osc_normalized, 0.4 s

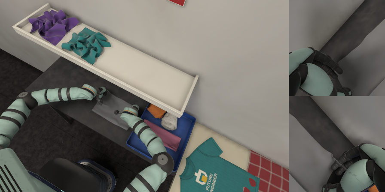R 595 -93 840, -8 0 -100, 100 0 -8, 28, tips 12 19 105, 18 60 106, 4 59 105. L 598 136 842, -7 0 -100, -100 0 7, 28, tips 13 -19 104, 18 -60 106, 3 -60 105. Base. Camera 268 -220 1776, 45 11 -89, 46 -88 12

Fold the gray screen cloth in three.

[0.071, 0.005, 0.125, -0.001, -0.107, -0.001, 0.26, 0.000, 0.000, 0.000, 0.000, 0.008, 0.000, 0.000, 0.007, 0.000, 0.062, -0.001, 0.120, 0.002, -0.107, 0.001, 0.24, 0.000, 0.000, 0.000, 0.000, -0.008, 0.000, 0.000, -0.009, 0.000, 0.000, 0.000, 0.000]
